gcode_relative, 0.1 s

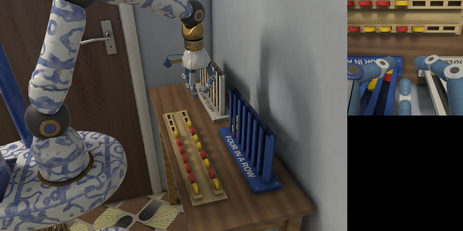R 499 136 938, 1 0 -100, 50 87 1, 31, tips 0 -24 146, 20 11 146, -21 12 146. Base. Camera 287 -728 1425, 12 83 -54, 98 -20 -9

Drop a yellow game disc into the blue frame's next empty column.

G91 G1 X-8.1 Y9.2 Z-20.4 A0.0 B0.0 C0.0 S31.6
